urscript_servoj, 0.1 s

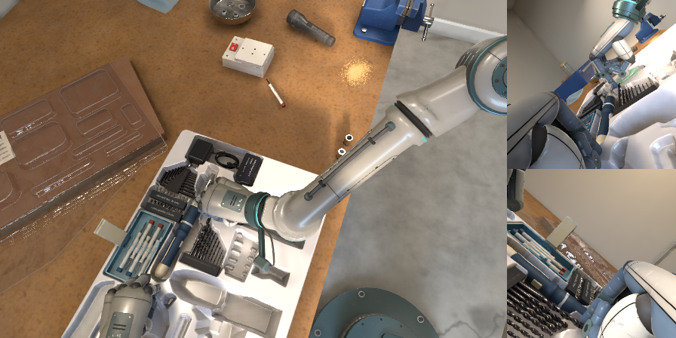R joints 113 12 45 94 16 52 -77, 650 32 79, 40 7 -91, 89 18 41, 0, tips 21 45 80, 18 49 119, 6 37 88, -8 32 78, -20 32 71. L joints 115 31 12 69 69 -64 -106, 645 209 77, 21 -40 -89, -39 80 -45, 0, tips 22 -45 80, 18 -50 119, 6 -36 86, -9 -32 78, -20 -32 71. Torso joints 766. Camera 440 162 738, 25 -36 -90, -84 -54 -2
servoj([1.9690, 0.2043, 0.7797, 1.6450, 0.2751, 0.9121, -1.3448]) # right
rq_move(255) # right
set_thumb([0.021, 0.045, 0.080]) # right
set_index([0.018, 0.049, 0.119]) # right
set_middle([0.006, 0.037, 0.088]) # right
set_ring([-0.008, 0.032, 0.078]) # right
set_little([-0.020, 0.032, 0.071]) # right
servoj([2.0086, 0.5493, 0.2159, 1.1995, 1.1958, -1.1172, -1.8512]) # left
rq_move(255) # left
set_thumb([0.022, -0.045, 0.080]) # left
set_index([0.018, -0.050, 0.119]) # left
set_middle([0.006, -0.036, 0.086]) # left
set_ring([-0.009, -0.032, 0.078]) # left
set_little([-0.020, -0.032, 0.071]) # left
set_torso([0.766])

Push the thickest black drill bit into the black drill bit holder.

servoj([1.9691, 0.1774, 0.7882, 1.6222, 0.3080, 0.9104, -1.3594]) # right
set_index([0.018, 0.047, 0.118]) # right
set_middle([0.006, 0.037, 0.087]) # right
set_little([-0.020, 0.032, 0.070]) # right
servoj([1.9680, 0.5339, 0.2211, 1.1689, 1.1947, -1.1173, -1.8467]) # left
set_thumb([0.021, -0.045, 0.080]) # left
set_middle([0.006, -0.036, 0.087]) # left
set_torso([0.765])
